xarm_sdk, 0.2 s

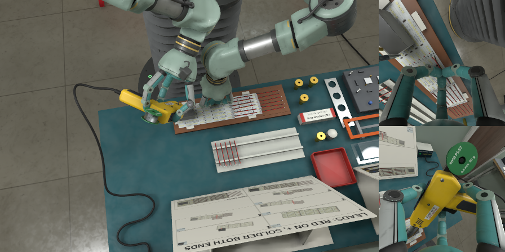R 507 -149 234, 63 -53 -57, -65 -76 0, 63, tips 0 -42 146, 33 18 146, -34 20 146. L 405 18 19, 0 0 -100, -100 0 0, 0, tips 0 9 132, 6 -4 133, -7 -4 132. Base. Camera 859 -129 951, -38 5 -92, 18 98 -2
right.set_servo_cartesian([506.8, -148.6, 234.3, -179.9, -55.2, -40.4])
right.set_gripper_position(379)
right.move_thumb(0.0, -41.6, 146.1)
right.move_index(33.3, 18.5, 146.4)
right.move_middle(-33.9, 20.0, 145.7)
left.set_servo_cartesian([405.4, 17.6, 18.6, -180.0, -0.1, -90.2])
left.set_gripper_position(3)
left.move_thumb(0.0, 8.9, 132.4)
left.move_index(6.4, -3.7, 132.6)
left.move_middle(-7.1, -4.3, 132.5)
base.move(0.0, 0.0, 0.0)

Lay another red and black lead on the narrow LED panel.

right.set_servo_cartesian([505.9, -147.6, 233.9, -180.1, -55.3, -40.2])
right.set_gripper_position(291)
right.move_thumb(1.0, -12.5, 137.0)
right.move_index(5.1, -10.4, 129.4)
right.move_middle(-18.0, 9.1, 139.9)
left.set_servo_cartesian([405.5, 17.9, 16.7, -180.1, -0.1, -90.2])
left.set_gripper_position(0)
left.move_thumb(0.0, 5.8, 130.8)
left.move_index(2.4, -1.0, 129.7)
left.move_middle(-3.1, -1.9, 129.5)
